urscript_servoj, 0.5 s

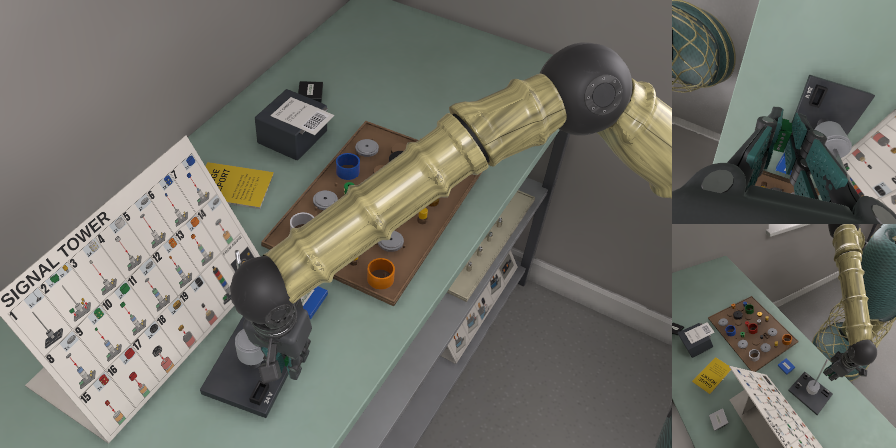R joints 129 -14 50 75 -41 -74 142, 720 257 114, 2 -20 -98, 98 18 -1, 15. Torso joints 518. Base. Camera 307 757 1122, 37 -57 -74, -84 -54 0
servoj([2.2528, -0.2403, 0.8656, 1.3040, -0.7069, -1.2890, 2.4769])
rq_move(220)
set_torso([0.518])
set_base([0.000, 0.000, 0.0000])

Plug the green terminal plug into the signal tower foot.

servoj([2.1480, -0.3396, 0.8382, 1.0969, -0.7127, -1.3288, 2.4176])
rq_move(239)
set_base([0.000, 0.000, 0.0002])
